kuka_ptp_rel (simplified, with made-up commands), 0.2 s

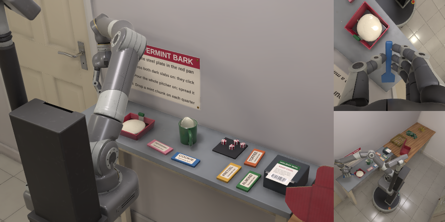R joints -6 47 53 73 -69 116 -111, 510 331 142, -26 -19 -95, -64 77 2, 12, tips 0 -20 175, 30 14 178, 0 15 178, -30 16 178. Torso joints 669. Camera -762 -854 1049, 71 49 -51, 55 -84 -5

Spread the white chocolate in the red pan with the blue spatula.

PTP_REL {A1 -0.22, A2 -1.37, A3 -2.30, A4 1.21, A5 -2.97, A6 5.42, A7 -11.07}
GRIP(0.0)
